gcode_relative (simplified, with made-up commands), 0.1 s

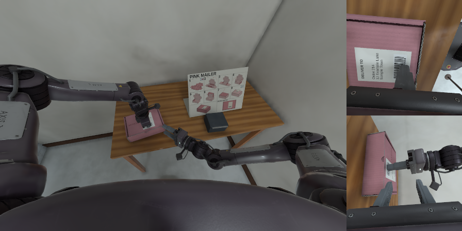R 421 42 152, 57 82 -10, 10 6 99, 50. L 486 156 87, 2 -5 -100, -94 -34 0, 0. Base. Head 0 55. Camera 125 0 711, 57 0 -82, 0 -100 0

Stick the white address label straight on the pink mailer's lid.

T1 G91 G1 X0.5 Y0.1 Z-0.2
T2 G91 G1 X-2.8 Y1.6 Z15.5 A0.1 B0.1 C0.0 S0.2
